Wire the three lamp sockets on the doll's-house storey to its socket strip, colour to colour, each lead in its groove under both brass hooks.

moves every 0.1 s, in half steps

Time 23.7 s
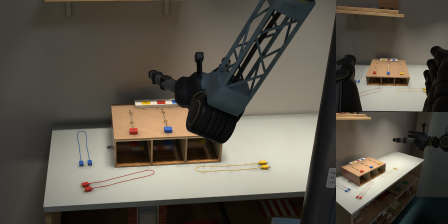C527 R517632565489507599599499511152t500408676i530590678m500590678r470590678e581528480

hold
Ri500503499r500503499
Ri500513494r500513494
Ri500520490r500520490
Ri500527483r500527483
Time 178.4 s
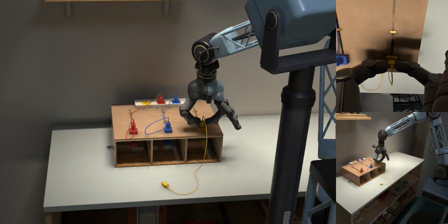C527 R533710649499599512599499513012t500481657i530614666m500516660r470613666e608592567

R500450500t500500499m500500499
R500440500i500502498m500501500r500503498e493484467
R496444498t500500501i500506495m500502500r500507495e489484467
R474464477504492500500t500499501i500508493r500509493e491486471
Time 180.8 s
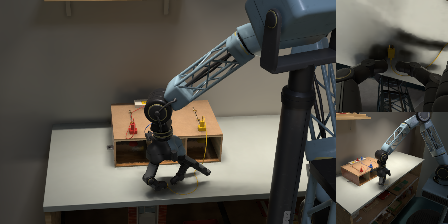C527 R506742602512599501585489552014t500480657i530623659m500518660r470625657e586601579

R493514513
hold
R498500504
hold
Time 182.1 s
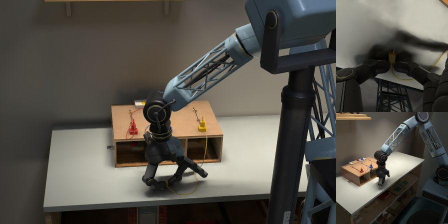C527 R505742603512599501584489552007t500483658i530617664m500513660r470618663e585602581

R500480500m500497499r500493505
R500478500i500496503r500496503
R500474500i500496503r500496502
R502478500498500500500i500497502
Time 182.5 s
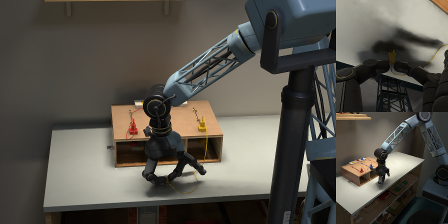C527 R505737603512599502584489553007t500483658i530612667m500513660r470611668e587600579

hold
R500498500
Ri500499500r500501500
hold
hold
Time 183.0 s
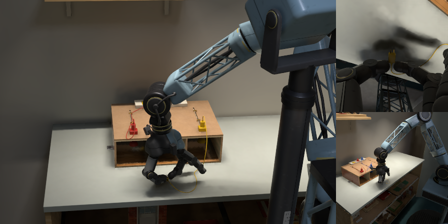C527 R505736603512599501584490553007t500483658i530610668m500513660r470611668e587600578

R502476502504502504500
R503440506509508511500
R510404517515514515500
R517388532516516520500e551436388
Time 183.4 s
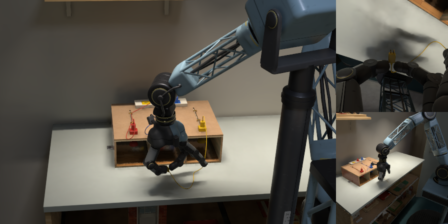C527 R505726605506600506587492548007t500483658i530610668m500513660r470611668e593593569

R527390553516520518500
R542402568517526512500
R554426587514530501500
R563446598513534495500
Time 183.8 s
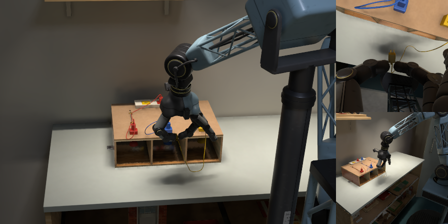C527 R513705618499598517595495531007t500483658i530610668m500513660r470611668e600585550

R558466606511532491500t500503498i500499501r500499501
R542478606511524491500i500497502r500498501
R520490604513514491500
R502500603515506491500i500497502r500498501
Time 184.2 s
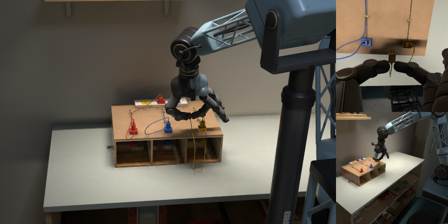C527 R522700640508597524598489514007t500484658i530608669m500514660r470609669e600587557

R497516592514500495500i500497502r500497501
R501536578516498501500
R510548563516498505500
R517554550515498507500
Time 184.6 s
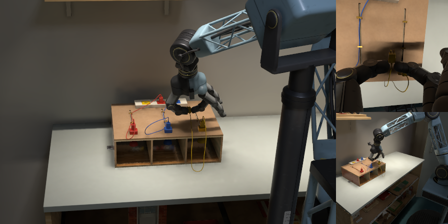C527 R523705657508594533598487512007t500484658i530606671m500514660r470605670e599592567

R531546539511498507500
R550528525508498505500
R556510521504496502500
R552506525502490500500t500502499
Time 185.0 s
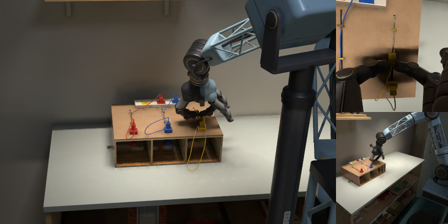C527 R531711663504592538599490513007t500484658i530605671m500514660r470605670e603592568

R535504537500484500500i500502499r500502499
R516504548500478500500i500503498r500503499
R502502540500482500500i500503498r500504498
R500502522r500502499
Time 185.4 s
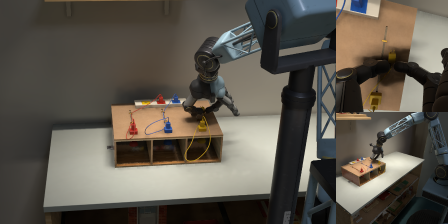C527 R536712672500592538596490526007t500484658i530608669m500514660r470609669e608595572

R498498504502498500500r500499500
Rr500499500
Rr500501500
Ri500501499r500502499
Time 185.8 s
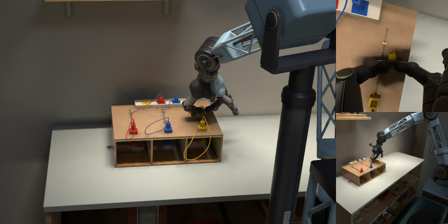C527 R536712673499592539596490527007t500484658i530609669m500514660r470609669e608595572

hold
hold
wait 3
R500502500
R500506500
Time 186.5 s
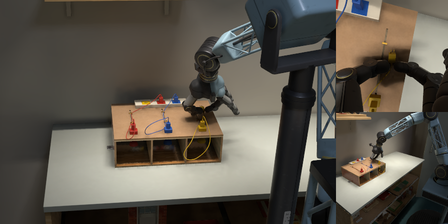C527 R535712673499592539596490527007t500484658i530610668m500514660r470610668e608595572

R500508500
R500508500
R500508500
R500508502
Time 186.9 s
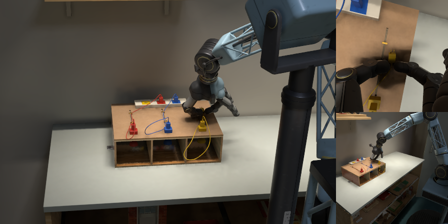C527 R535714673499592539596490527007t500484658i530610668m500514660r470610668e608596573

R500508502
R500506500
hold
R500502500
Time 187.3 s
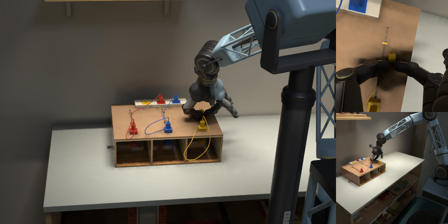C527 R535715673499592539596490527007t500484658i530610668m500514660r470610668e608596574

R500504500
R500504500
R500504500
R500500500
